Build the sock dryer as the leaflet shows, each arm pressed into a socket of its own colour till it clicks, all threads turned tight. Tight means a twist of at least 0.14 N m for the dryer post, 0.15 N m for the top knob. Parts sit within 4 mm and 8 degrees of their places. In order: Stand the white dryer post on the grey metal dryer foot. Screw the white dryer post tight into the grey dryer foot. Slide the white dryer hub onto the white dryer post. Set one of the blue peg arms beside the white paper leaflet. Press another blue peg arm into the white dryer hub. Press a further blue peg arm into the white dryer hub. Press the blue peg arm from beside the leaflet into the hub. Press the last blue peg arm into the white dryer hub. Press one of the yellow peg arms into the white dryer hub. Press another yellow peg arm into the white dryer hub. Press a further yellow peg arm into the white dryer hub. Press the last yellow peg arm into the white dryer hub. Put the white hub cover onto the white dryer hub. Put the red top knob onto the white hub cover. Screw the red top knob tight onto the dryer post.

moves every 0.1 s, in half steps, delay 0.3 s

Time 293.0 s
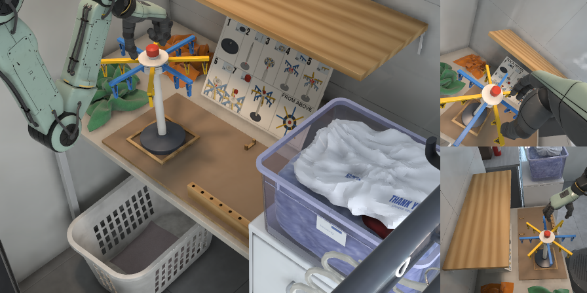C543 R439757623500600500569500572070t519511648i531601650m508600650r486548580e390767556

done
